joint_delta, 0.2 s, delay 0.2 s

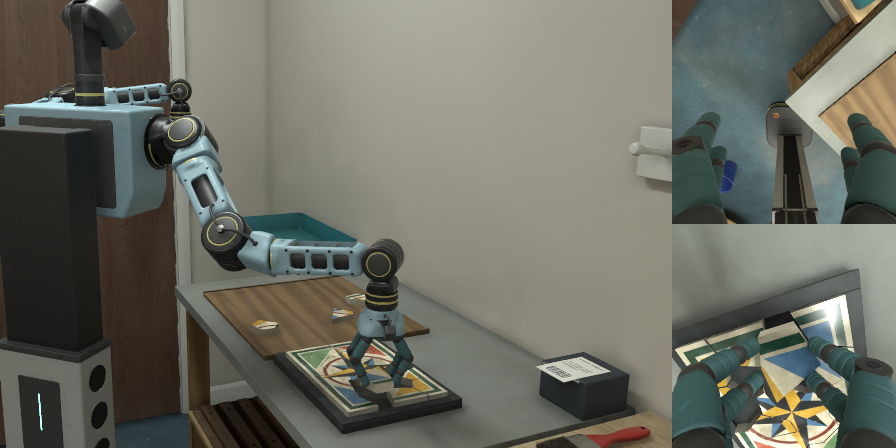R joints -41 31 90 63 -139 94 -25, -75 -708 70, 0 0 -100, -46 89 0, 40, tips 18 -28 130, 19 29 131, -19 28 131, -19 -27 131. L joints 99 20 -87 78 -82 98 -30, 511 55 327, 0 0 -100, 0 -100 0, 112, tips 19 66 131, 19 -66 131, -19 -66 131, -19 66 131. Torso joints 831. Base. Camera -1296 -1051 636, 92 33 -22, 34 -94 2

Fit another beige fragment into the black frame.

R499500471471515461500485t500510498i500484496m500485496r500516496 B500500500
